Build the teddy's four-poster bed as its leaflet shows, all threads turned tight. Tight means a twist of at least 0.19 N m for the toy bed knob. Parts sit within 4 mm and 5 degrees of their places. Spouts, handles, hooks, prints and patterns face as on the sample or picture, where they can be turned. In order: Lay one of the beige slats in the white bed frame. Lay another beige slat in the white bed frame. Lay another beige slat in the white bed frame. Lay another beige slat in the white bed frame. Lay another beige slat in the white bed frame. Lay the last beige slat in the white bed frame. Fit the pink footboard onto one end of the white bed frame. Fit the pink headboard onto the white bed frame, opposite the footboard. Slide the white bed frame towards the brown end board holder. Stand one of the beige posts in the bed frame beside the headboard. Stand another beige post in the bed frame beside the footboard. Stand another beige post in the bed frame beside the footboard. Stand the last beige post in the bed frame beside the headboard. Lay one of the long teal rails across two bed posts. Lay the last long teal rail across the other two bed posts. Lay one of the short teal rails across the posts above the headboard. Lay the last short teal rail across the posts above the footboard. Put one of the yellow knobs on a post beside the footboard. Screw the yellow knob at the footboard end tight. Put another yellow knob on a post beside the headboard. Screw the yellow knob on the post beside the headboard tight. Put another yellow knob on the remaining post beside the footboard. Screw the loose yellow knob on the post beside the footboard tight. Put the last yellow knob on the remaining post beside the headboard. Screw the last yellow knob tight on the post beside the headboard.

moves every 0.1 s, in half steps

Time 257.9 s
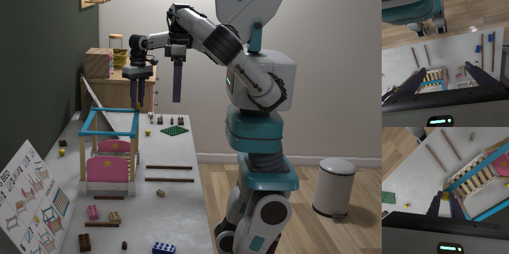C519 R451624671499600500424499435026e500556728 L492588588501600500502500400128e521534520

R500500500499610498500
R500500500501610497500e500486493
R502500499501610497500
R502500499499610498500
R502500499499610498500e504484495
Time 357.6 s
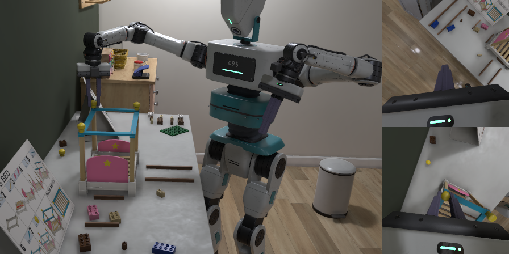C519 R406624668499600500596501527026e443555734 L562607558470594485419483557000e652559593

R501500502501612497500
R501500502501588497500
R503500501502542499500
hold
hold
R501500502501500497500
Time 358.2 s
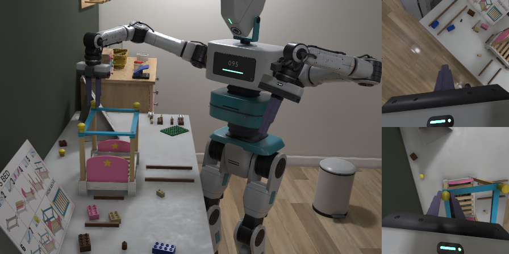C519 R406624668499600500597501478026e443554734 L562607558470594485419483557000e652559593

hold
hold
R503500501501500497510
R503500501501500497509
hold
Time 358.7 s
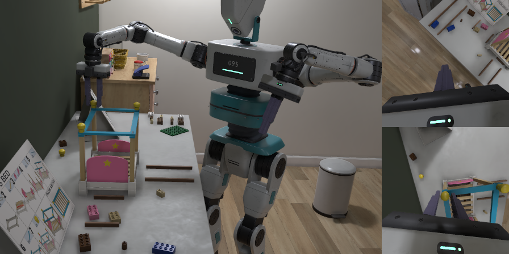C519 R406624669500600500597500478036e443554734 L562607558470594485419483557000e652559593

R499500498500500500500
R499500498500476500500
R500500500500430500500e500500500
R500500500500400500500
R500500500500390500500
